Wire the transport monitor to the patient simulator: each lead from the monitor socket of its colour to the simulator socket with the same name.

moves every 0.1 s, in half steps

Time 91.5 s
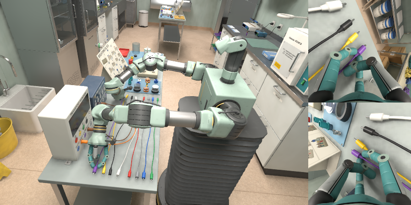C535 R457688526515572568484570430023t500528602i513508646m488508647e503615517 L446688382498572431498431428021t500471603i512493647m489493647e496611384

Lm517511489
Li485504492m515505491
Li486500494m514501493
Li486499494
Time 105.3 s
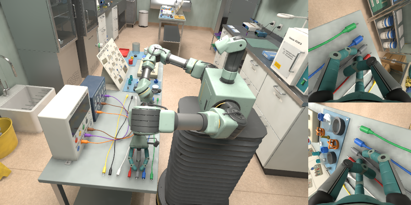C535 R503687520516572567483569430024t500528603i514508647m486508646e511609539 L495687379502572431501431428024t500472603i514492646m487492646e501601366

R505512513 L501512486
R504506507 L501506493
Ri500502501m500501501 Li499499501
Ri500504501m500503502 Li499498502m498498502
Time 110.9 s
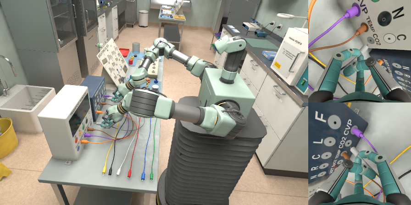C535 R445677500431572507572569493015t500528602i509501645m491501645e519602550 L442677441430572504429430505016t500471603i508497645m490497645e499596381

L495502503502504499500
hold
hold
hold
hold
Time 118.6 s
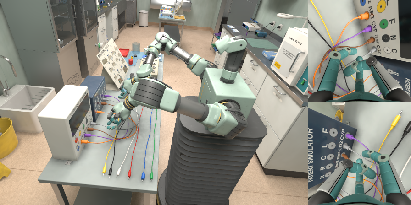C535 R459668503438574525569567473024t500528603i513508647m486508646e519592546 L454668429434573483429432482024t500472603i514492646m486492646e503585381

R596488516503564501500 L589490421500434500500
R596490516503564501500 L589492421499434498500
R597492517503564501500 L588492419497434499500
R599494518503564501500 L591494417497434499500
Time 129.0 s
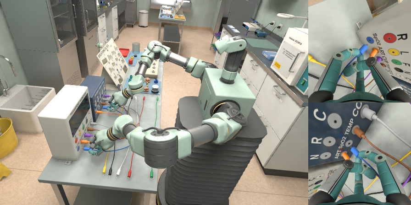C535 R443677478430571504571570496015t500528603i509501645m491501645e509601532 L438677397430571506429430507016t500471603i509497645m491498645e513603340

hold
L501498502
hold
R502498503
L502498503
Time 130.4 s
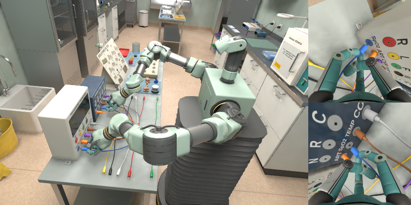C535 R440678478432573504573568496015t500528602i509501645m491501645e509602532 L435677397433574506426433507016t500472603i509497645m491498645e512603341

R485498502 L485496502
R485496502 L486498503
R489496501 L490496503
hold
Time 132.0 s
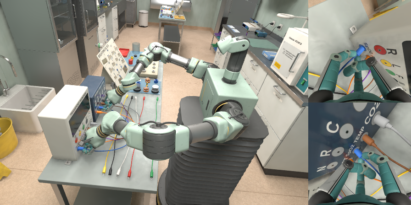C535 R435676478433574504574567497021t500528603i509511646m491510646e508604530 L429676398435575507425434507024t500471603i509487646m491488646e509604346

R499506503e501498502 L501506497
R506508503e502498503 L510508497
R511506503 L512506498m514509492
R509502504 L511504499
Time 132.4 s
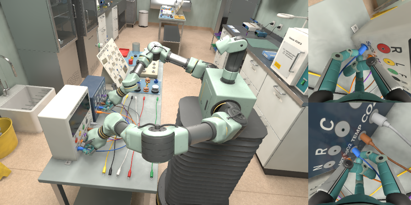C535 R436677478433574504574568497016t500528602i509504645m491504645e508603530 L431677398434575507426434507017t500471603i509494645m491495645e510604344

hold
hold
hold
Li505497500m496497500
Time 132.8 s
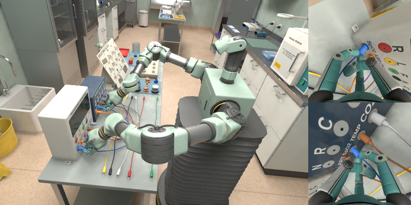C535 R436678478432573504573568497016t500528603i508503645m490503645e508602531 L431677397434574507426433507017t500471603i509495645m491496645e511604343

Li510494499m490494499
Li514492499m487492499
Ri486497493 Li507496500m491494499
Li499501502m500499502
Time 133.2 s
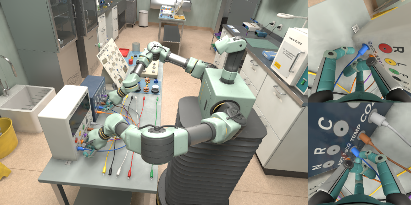C535 R436678478432573504573568497016t500528602i508503645m490503645e509602531 L431677397434574507426433507034t500471603i519489644m479489644e511604343

Li495503502m506502502
Li495503502m507503502
hold
Li498501500
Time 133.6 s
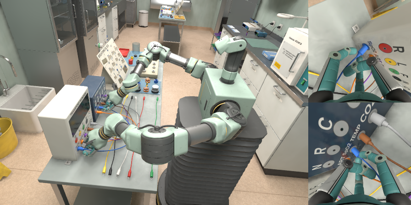C535 R436677478432573504573568497016t500528602i508503645m490503645e509602531 L431677397434574507426433507025t500471603i515492647m486492647e511604343

hold
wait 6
L503496501
hold
hold
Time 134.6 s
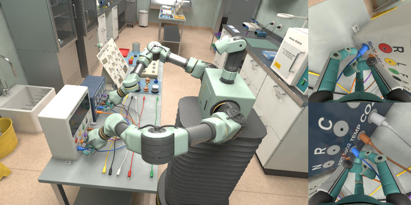C535 R436677478432573504573568497016t500528602i508503645m490503646e509602531 L431677397434574507426433507024t500472603i514492647m486492647e511604343

hold
Ri504503499m497502499
Ri513508499m490506499
R503498501i513507498m487508498
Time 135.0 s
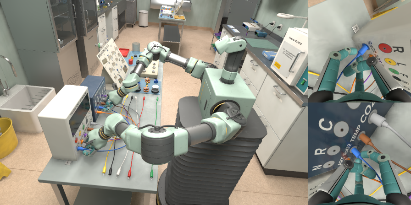C535 R436677479432573504573568496024t500528603i514507644m485506644e509602531 L431677397434574507426433507024t500471603i514492647m486492646e511604343

Ri510506500m489507500
Ri500501502m500501502
Ri496499503m506498502
Ri495498503m507498502
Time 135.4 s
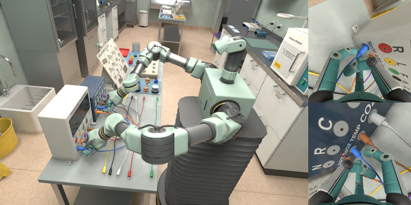C535 R436678478432573504573568497029t500528602i517509646m482509646e509602531 L431677397434574507426433507024t500471603i514492647m486492646e511604343

Rm505498501
Rm503499500
hold
Ri499500500
hold
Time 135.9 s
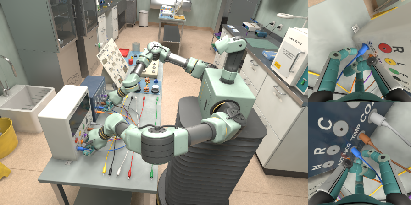C535 R436678478432573504573568497024t500529602i514507647m486507646e509602531 L431677397434574507426433507024t500471603i514492647m486492646e511604343

hold
R521480505500506500500 L521480500500494500500e501480506
R540464510500516500500 L539462497498486501500e509466500
R557450521498532501500 L557448496498474501500e508454507
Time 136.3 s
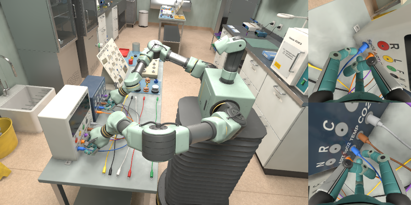C535 R440674479432573507573568493024t500528603i514507647m486507646e509600531 L435674397433574503426433504024t500471603i514492647m486492647e512601343

R562452530500544500500 L562450493498462501500
R556464535500556500500 L554462495498452501500
R546476541500564500500 L544476494498446501500
R536488544500568500500 L535486497498444501500
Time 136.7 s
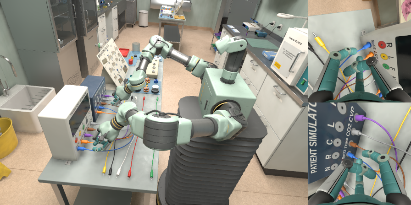C535 R449668486438573529566568468024t500529602i514507647m486507646e510592527 L444668394434574484428432483024t500472603i514492647m486492646e512594346

R532490546500568500500 L532490496500444500500
R531492544502566499500 L532490496498444501500e475478566
R534490545503566501500 L533490493498444501500
R532492546503568501500 L533492493498444501500
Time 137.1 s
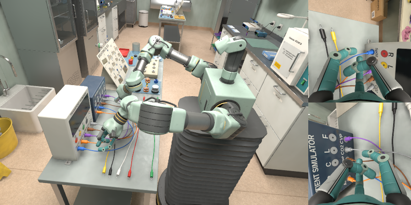C535 R455667495455573551548569445024t500528603i514507647m486507646e509590521 L449667393443573463438432461024t500471603i514492647m486492646e508590357

R533494548501568502500 L533494493498444501500
R532496549500568500500 L533496493498444501500
R534498552500566500500 L532498492497442499500
R534498552500566500500 L532498492500442500500
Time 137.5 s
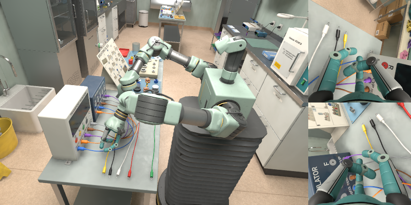C535 R461667504479573565522569431024t500529602i514507647m486507646e508591518 L455666391459573445455431443024t500471603i514492647m486492646e505589366

R534500554500566500500 L534500491500444500500
R534504552500566500500 L534504491498446501500
R533512551502562499500 L532512492498448501500
R526526543502556499500 L526526493498452501500
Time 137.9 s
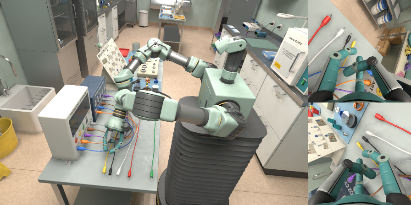C535 R467669513506573569494569428024t500528602i514507647m486507646e507594519 L461668389479572434477431432024t500471603i514492647m486492646e503590372

R520538537502550499500 L519538494498458501500
R515550526500542500500 L513550495498466501500
R511554517500536500500 L511556496500470500500
R508550510500528500500 L510552497500476500500
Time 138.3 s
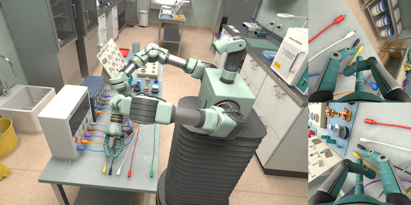C535 R470678517523572565476569432024t500528603i514507647m486507646e505602520 L463677388493572431492430429024t500471603i514492647m486492646e500598376

R506540506500520500500 L506542499500482500500
R505524504 L503524498
R505510502501504502500
hold
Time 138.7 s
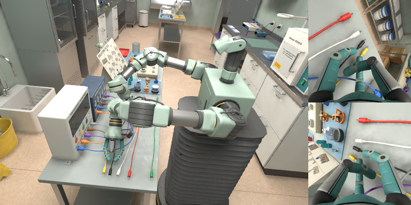C535 R471682518528572564471569434024t500528602i514507647m486507646e504607520 L464681387497572430496430429024t500471603i514492647m486492646e498603377

hold
hold
hold
hold
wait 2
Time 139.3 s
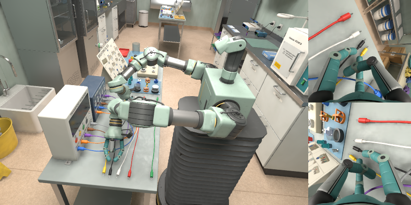C535 R471682518527572564471569434024t500528602i514507647m486507646e504607519 L464681387497572430496430428024t500471603i514492647m486492646e498603377

hold
hold
L502498499
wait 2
R504500503500490500500 L503500496501504502500
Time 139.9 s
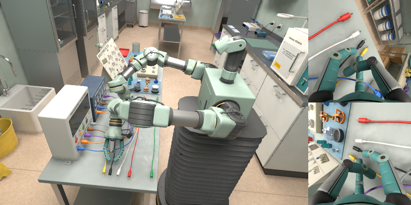C535 R471682518527572564471569434024t500528603i514507647m486507646e504607519 L464682387497572430496430428024t500471603i514492647m486492646e498603377

R507504505500482500500 L502504492501510502500
R511506508500474500500 L505508488501514502500
R511508508500472500500 L505508488500516500500
R511508508500472500500 L505510488500516500500
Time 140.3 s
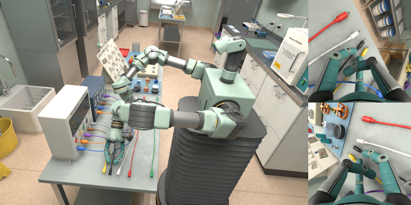C535 R472683519517572567482569430024t500529602i514507647m486507646e505606522 L464683386491572431491430429024t500471603i514492647m486492646e499603374

R511508508500472500500 L505508488500516500500
R509508509500472500500 L505510488500514500500
R509508509500474500500 L502508487500514500500
R508512514500482500500 L502512483
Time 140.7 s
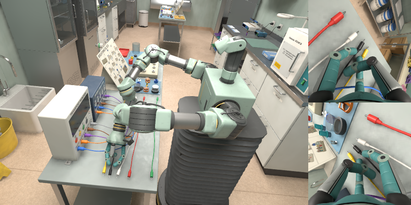C535 R473685521506572569493569428024t500528602i514507647m486507646e506605526 L464685383485572432484430430024t500471603i514492647m486492646e499604371

R506516519 L498516480
R503516519 L498516480
R503512514 L498512485
L501506493
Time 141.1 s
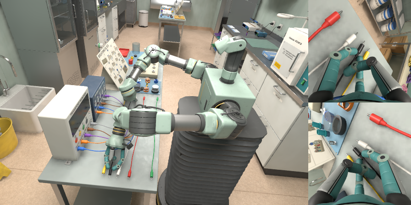C535 R473688523505572569495569428022t500528603i513506646m487507646e507606529 L463688381484572432484430430023t500471603i513493646m487493646e499605369

Ri500502500m500501501 Li500499501
R503502501i501504501m500503502 Li500498502m499497502
Ri502505501m500504502 Li501496503m499496503
Ri503506502m500506502 Li502494503m499494503
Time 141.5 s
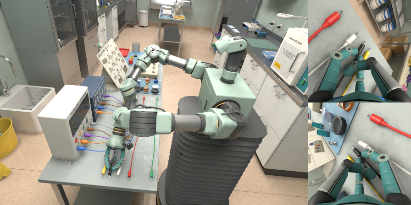C535 R473688523505572569495569428022t500528603i513507646m487506646e507607529 L463688381484572432484430430021t500472603i512494647m487494647e499606369

Ri504507502m499507502 L501502497i503492503m498492503
Ri504508503m498508502 Li497497502m504496502
L501504497500502500500i482507490m521508488
hold
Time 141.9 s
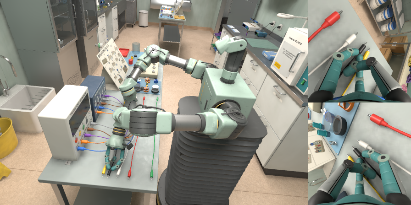C535 R473688524505572569494570428023t500528602i513507646m488507647e507607529 L463688380484572432483430430016t500471603i510496646m492496646e499606369

Li486504492m515505490
Ri500501501m498501500 Li486500494m513501493
Rm497502500 Lm513500494
Rm496502500
